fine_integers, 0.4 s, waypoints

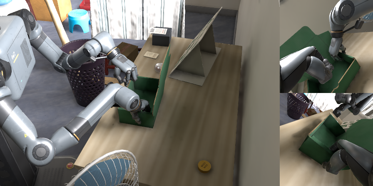R 589 -92 37, 12 -9 -99, 37 93 -4, 5, tips 16 35 122, 24 55 124, 6 57 123, -14 59 120. L 546 21 150, 17 -11 -98, -78 59 -20, 0, tips 35 -45 86, 23 -35 118, 6 -44 75, -13 -40 67. Base. Camera 565 -964 926, 2 76 -64, 100 -4 -2
58932,-9152,3696,5645,29473,-970,454,1637,3517,12163,2425,5525,12371,560,5718,12348,-1367,5911,12003,54592,2130,14951,-13442,27065,-2628,0,3456,-4494,8566,2251,-3519,11838,560,-4380,7518,-1309,-4016,6701,0,0,0

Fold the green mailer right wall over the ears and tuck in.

58927,-9208,3438,5661,29489,-921,23,1907,5133,11590,2340,4188,11777,560,4782,11865,-1390,5756,11916,52253,-3477,13725,-15555,25402,-3191,0,2582,-4219,7971,2354,-4846,12466,560,-4398,7596,-1300,-4027,6664,0,0,-10
